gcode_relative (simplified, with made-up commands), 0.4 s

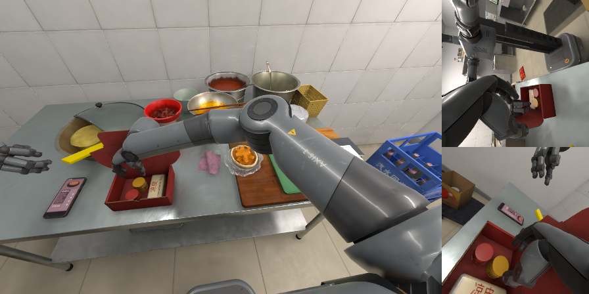R 534 267 112, 2 1 -100, 19 98 2, 54, tips 17 11 123, 27 82 125, 6 82 125, -13 41 67. L 515 480 246, 45 -47 -76, 72 70 -1, 54, tips 17 -12 124, 27 -82 125, 6 -82 124, -13 -40 67. Base. Head -8 46. Camera 130 -10 626, 69 -10 -72, -14 -99 0

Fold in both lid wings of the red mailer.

T1 G91 G1 X-2.3 Y-41.3 Z50.8 A1.7 B-12.3 C15.5 S54.8
T2 G91 G1 X0.0 Y0.0 Z0.0 A0.0 B0.0 C0.0 S53.9
